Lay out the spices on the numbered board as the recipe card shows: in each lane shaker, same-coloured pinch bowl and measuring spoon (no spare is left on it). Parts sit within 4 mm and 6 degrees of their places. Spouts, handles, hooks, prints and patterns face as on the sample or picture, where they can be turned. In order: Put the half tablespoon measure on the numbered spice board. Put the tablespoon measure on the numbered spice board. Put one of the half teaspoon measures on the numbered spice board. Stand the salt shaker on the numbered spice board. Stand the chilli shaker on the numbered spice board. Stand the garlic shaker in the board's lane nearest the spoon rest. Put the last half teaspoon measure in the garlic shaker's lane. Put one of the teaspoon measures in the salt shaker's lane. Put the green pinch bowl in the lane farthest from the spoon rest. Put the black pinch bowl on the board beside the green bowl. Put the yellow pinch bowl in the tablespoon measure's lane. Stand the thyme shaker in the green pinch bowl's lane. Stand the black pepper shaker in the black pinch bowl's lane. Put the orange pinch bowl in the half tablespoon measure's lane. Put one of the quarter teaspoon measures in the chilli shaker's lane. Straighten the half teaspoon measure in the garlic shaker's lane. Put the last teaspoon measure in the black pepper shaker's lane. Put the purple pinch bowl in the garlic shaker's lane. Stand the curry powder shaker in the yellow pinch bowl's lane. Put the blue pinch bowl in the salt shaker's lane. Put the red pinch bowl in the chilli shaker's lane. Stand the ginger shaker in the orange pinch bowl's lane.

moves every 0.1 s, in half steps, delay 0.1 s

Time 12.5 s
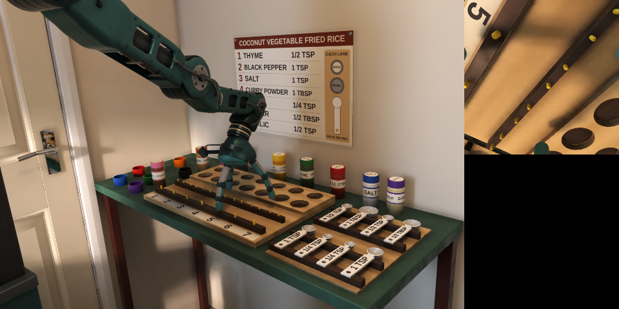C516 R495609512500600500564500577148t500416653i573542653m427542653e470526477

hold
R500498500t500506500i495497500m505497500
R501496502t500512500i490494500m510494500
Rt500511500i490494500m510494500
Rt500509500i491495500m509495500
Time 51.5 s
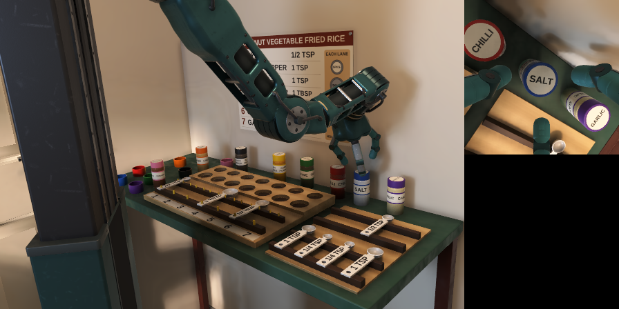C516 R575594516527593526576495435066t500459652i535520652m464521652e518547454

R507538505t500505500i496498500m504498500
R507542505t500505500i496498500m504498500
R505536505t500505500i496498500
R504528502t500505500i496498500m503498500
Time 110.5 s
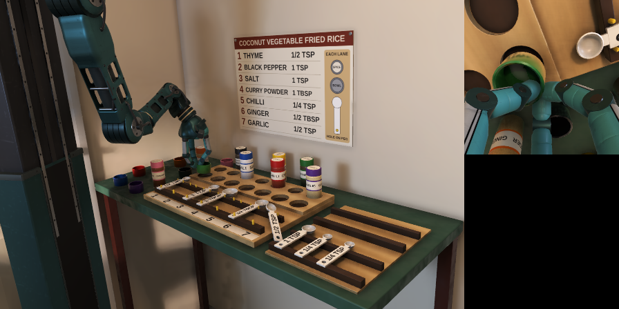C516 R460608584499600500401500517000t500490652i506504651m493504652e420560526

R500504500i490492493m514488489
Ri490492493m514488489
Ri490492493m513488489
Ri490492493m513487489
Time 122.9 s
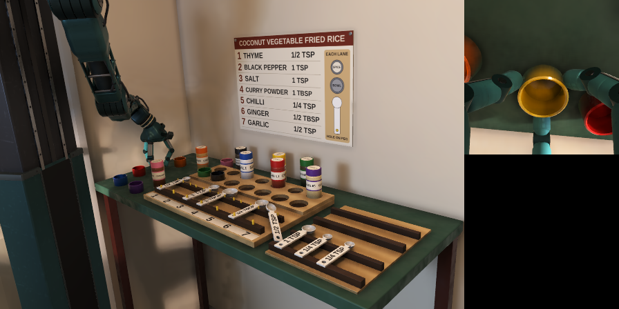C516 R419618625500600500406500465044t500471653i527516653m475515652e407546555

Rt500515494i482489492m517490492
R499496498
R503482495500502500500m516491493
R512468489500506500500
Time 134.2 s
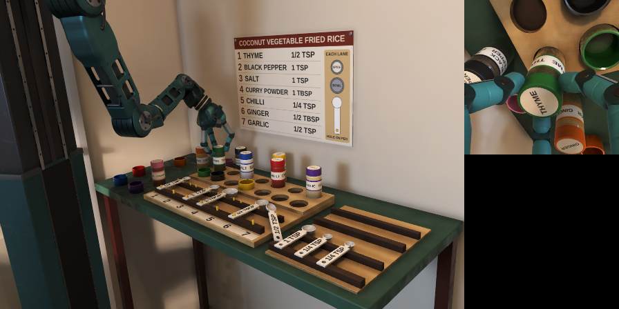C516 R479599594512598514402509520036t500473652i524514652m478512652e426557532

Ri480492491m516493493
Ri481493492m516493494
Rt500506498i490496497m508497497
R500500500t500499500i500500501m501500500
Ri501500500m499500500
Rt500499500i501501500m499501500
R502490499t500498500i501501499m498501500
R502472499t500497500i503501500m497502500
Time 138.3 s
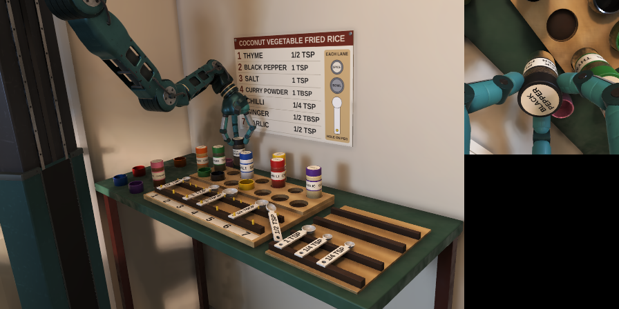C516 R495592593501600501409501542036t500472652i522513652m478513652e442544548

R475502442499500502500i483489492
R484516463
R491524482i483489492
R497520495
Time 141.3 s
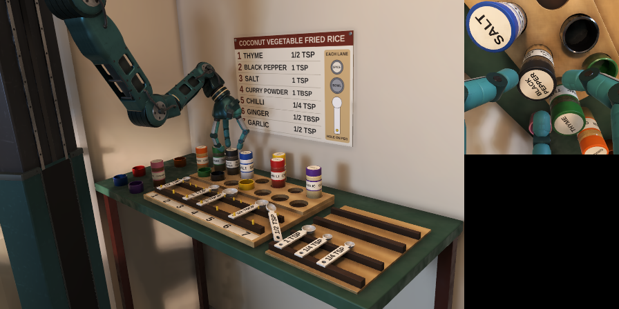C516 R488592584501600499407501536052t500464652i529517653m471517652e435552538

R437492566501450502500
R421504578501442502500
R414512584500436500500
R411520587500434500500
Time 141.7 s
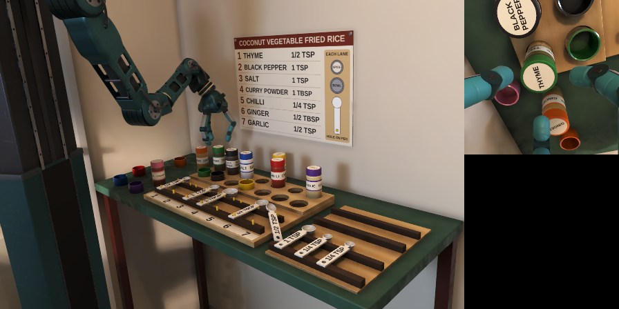C516 R475590598501600499400501501062t500461652i534520653m466519652e430552542

R411526587501434502500
R413534587501434502500
R419538585502434501500
R426542581503438503500
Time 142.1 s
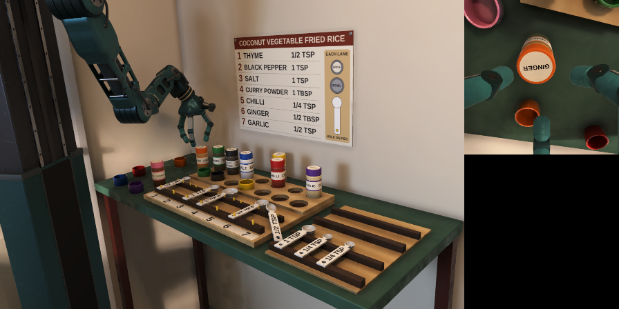C516 R456596617501600498412500452062t500461652i534520653m466519652e423550547

R436546572503444503500
R452548556502456501500
R467546540502468501500
R481540523502482501500
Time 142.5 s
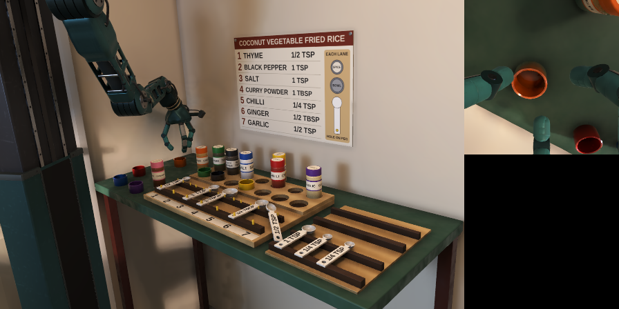C516 R442605632500600499439499421062t500461652i534520653m466519652e420546554

R492532510502492501500
R499516502
hold
hold
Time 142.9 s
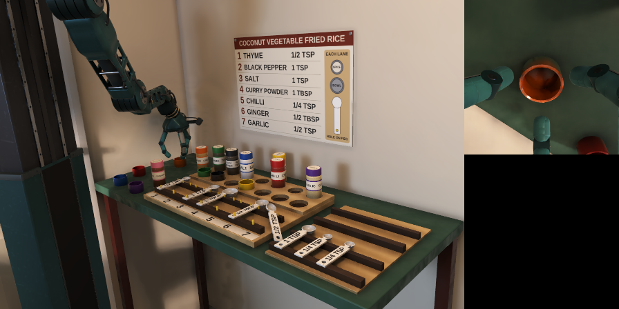C516 R439612636500600500447499415062t500461652i534520653m466519652e419544557

R500514500t500504500i496498500m503498500
R500526500502500499500t500505500m504498500
R500528500t500505500i496497500m504498500
R499522498t500505500i496497500m504498500
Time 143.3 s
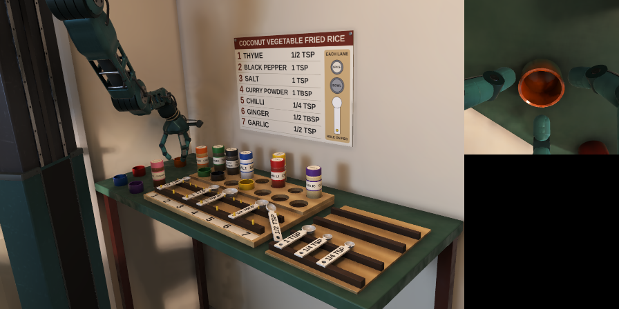C516 R439615636500600500447500416057t500464652i532518653m468518652e420543557

R500512500t500505500i496497500m504498500
Rt500505500i496497500m504498500
Rt500505500i496497500m504498500
Rt500501500i498499500m504498500
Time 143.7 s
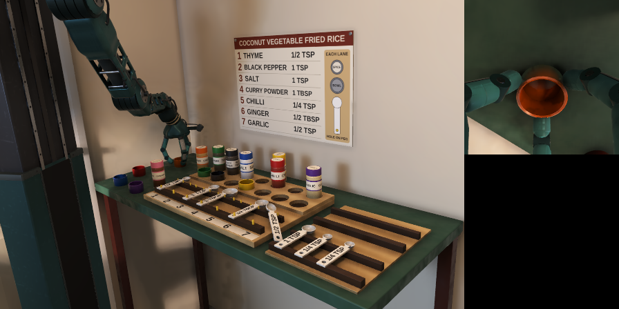C516 R439618636500600501447500415045t500470653i527516653m473516652e420543558

Rt500503499i496498499m503498499
Rt500508497i489494496m509495496
Rt500514495i483490492m516491493
Rt500515494i481489491m517490492
R499496498
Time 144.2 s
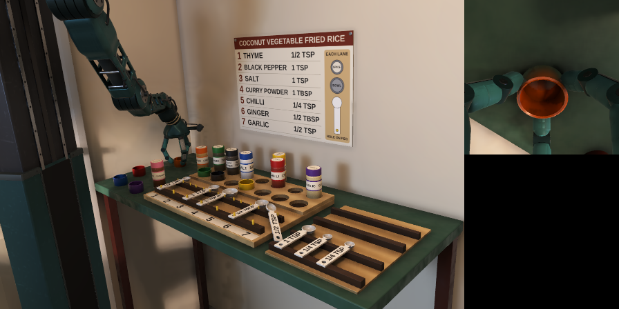C516 R439618636500600501447500415042t500472652i526515652m475515652e420543557

R501482496500504500500
R503466489499508498500t500513495
R508450469499518498500
R515440447500530500500
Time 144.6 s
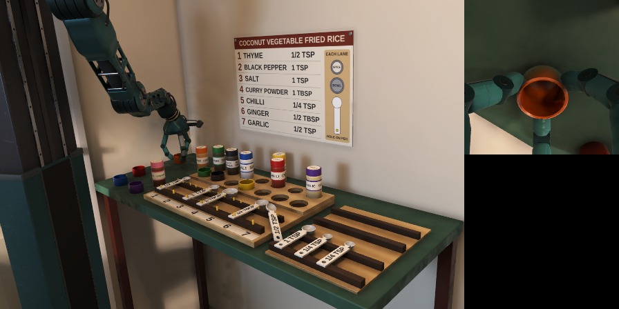C516 R439613634501600501443501418041t500472652i525515652m475515652e419545555

R523436422502544499500
R529438406501552498500
R535448402499554498500
R540460407500554500500
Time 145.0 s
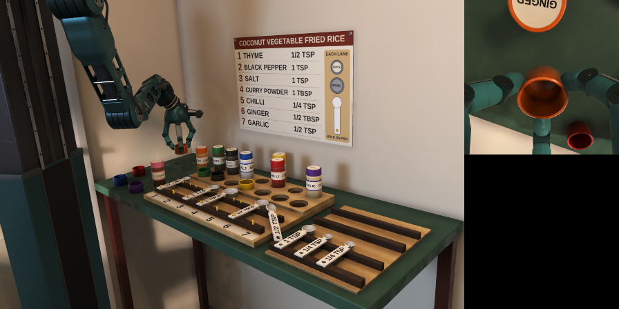C516 R445599617502600502419503441041t500472652i525515652m475515652e418553542

R549476409498556501500
R560488406499558502500
R569496401499560502500
R575500400498562501500
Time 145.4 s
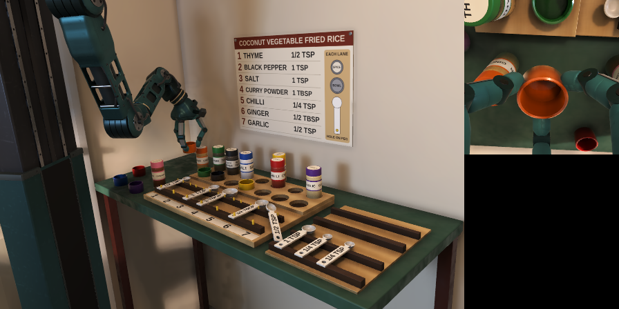C516 R456594596501600502402502480041t500472652i525515652m475515652e419558532

R579504399498562501500
R581506398498562501500
R582506400498562501500
R582506402498562501500
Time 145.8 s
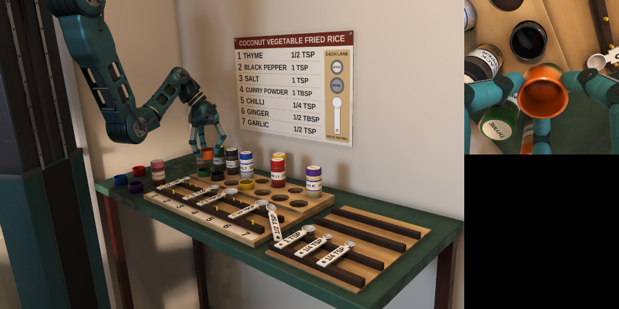C516 R473595574501600502403501526041t500472652i525515652m475515652e423560525

R580508403500560500500
R582508402500560500500
R582506402498560501500
R582506402498560501500
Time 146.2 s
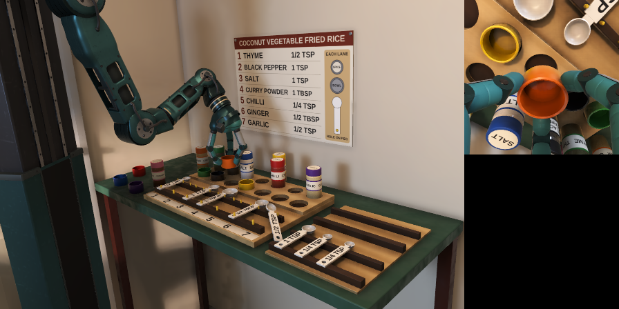C516 R490597553501600502425499566041t500472652i525515652m475515652e430560521

R583508404500562500500
R584512408500560500500
R582518417498556501500
R577524430498550501500
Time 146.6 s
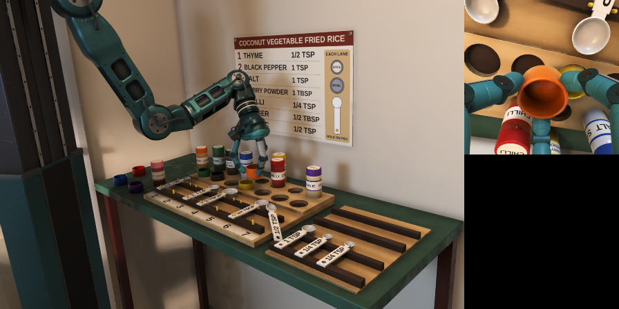C516 R508599533500600502462498592041t500472652i525515652m475515652e442556519

R564532450498540499500
R549538467496530499500
R530538480498518501500
R514530492500508500500
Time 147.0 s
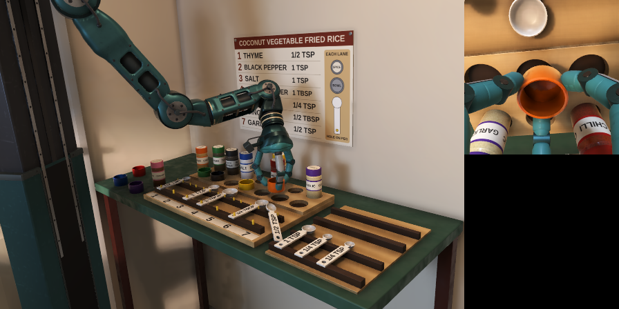C516 R521607522500600500489500599041t500472652i525515652m475515652e456549518

R503518497
R500504500499500498500
hold
hold
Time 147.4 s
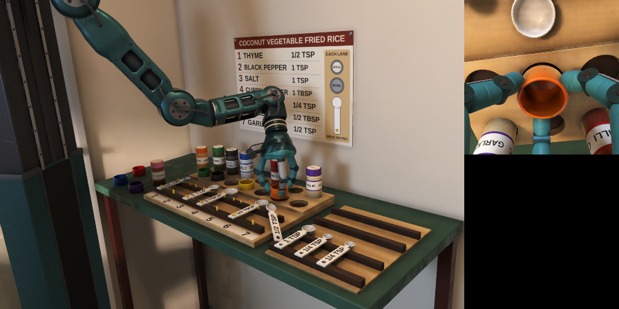C516 R522610522500600500491500600041t500472652i525515652m475515652e458548518

hold
R501502502
R501506502498500501500
R501508502
R500508500
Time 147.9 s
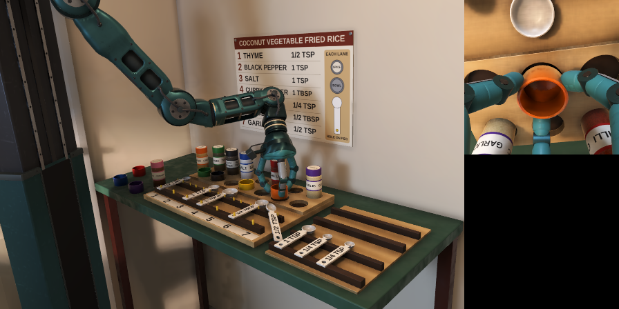C516 R522611522500600499491501600041t500472652i525515652m475515652e458548518

R500510500
R500512500
R500510500
R500508500
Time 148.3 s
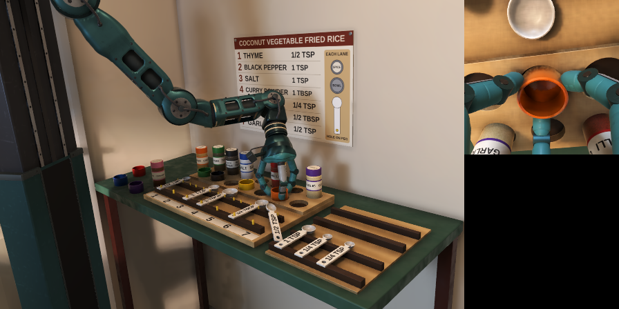C516 R522613522500600499491501600041t500472652i525515652m475515652e459547519

hold
hold
Rt500509497i487493495m512494496
R500500500t500503499i496498499m504498499
Rt500499500i501500500m499500500
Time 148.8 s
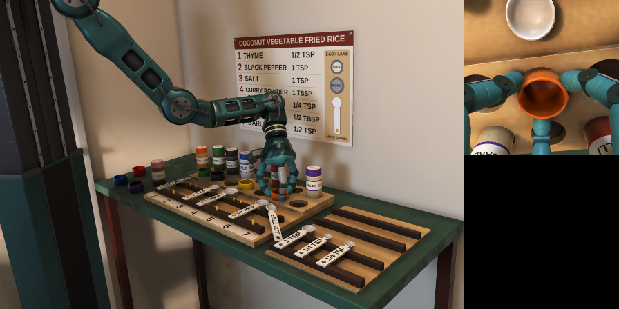C516 R522614522500600499491501600041t500472652i525515652m475515652e459547519

R499498498t500499500i501501500m499501500
R499486496t500498500i502501500m499501500
R501472489499498498500t500498500i502501500m498501500
R503466470500492500500t500494500i504502500m496503500
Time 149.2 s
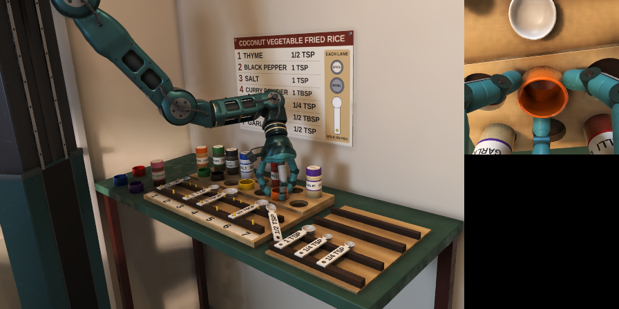C516 R522612521500600499491501600046t500470652i528516652m473516652e459548518

R505468447500486500500
R508478419500478500500t500496500
R511486398500470500500t500498500
R513492383500466500500
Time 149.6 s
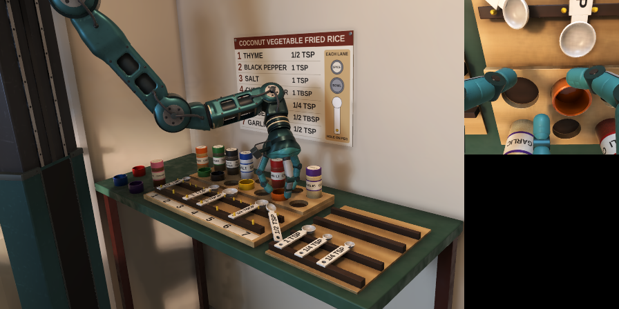C516 R524606508500600499478501597056t500464652i531518652m469518652e456551513

R514498379500466500500
R512502379500466500500
R512504379500466500500
R513506383500466500500
